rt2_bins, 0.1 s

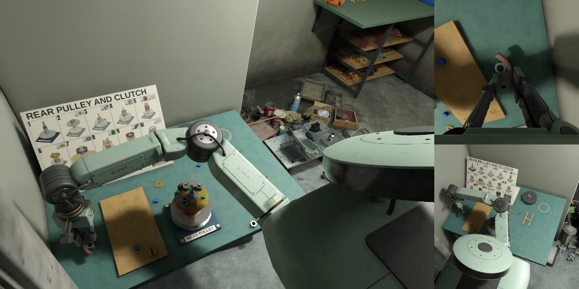R 552 478 901, 0 0 -100, 37 93 0, 24. Base. Camera 51 379 1699, 60 -37 -71, -46 -88 7

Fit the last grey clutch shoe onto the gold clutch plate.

0 125 117 134 127 128 95 216 128 128 128
